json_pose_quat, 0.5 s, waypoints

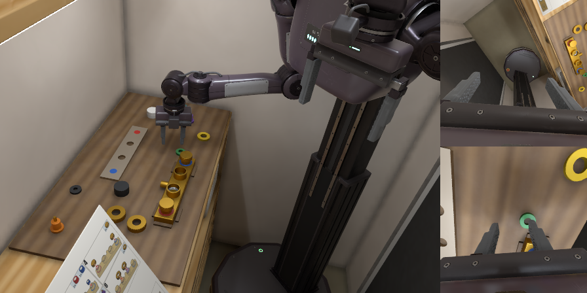R 309 -356 62, -1 0 -100, -90 44 0, 49. L 354 229 532, 0 0 -100, 19 -98 0, 110. Base. Camera 786 507 809, -49 -62 -61, -83 54 11
{"right": {"position": [0.309, -0.356, 0.062], "rotation": [0.002, 0.528, -0.849, -0.002], "gripper": 0.049}, "left": {"position": [0.354, 0.229, 0.532], "rotation": [0.001, -0.995, -0.098, 0.000], "gripper": 0.110}, "base": [0.000, 0.000, 0.000]}

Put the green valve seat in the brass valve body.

{"right": {"position": [0.310, -0.357, 0.061], "rotation": [0.003, 0.529, -0.849, -0.001]}, "left": {"position": [0.355, 0.226, 0.532]}, "base": [-0.014, 0.013, 0.000]}
